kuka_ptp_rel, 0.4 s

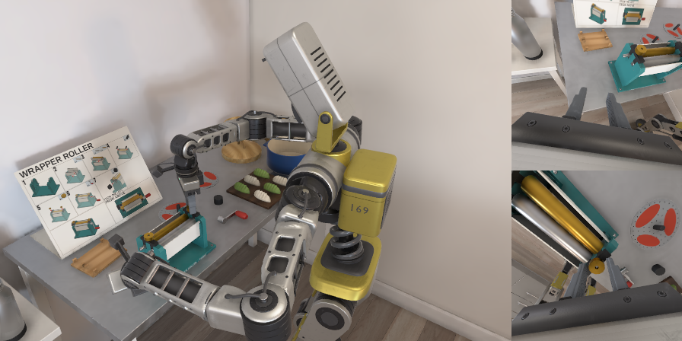R joints 86 -3 -82 72 -97 98 28, 445 78 1012, 0 -2 -100, 71 -70 1, 36. L joints 106 103 -110 110 -69 48 -39, 411 412 1020, 58 -41 -71, -58 -82 0, 36. Torso joints 454. Base. Camera -200 998 1794, 36 -78 -51, -91 -41 -1

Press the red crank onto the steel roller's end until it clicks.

R: PTP_REL {A1 1.69, A2 8.23, A3 4.08, A4 11.09, A5 1.85, A6 -0.31, A7 -3.06}
R: GRIP(25.7)
L: PTP_REL {A1 0.00, A2 -0.04, A3 0.08, A4 0.11, A5 -0.15, A6 0.03, A7 0.22}
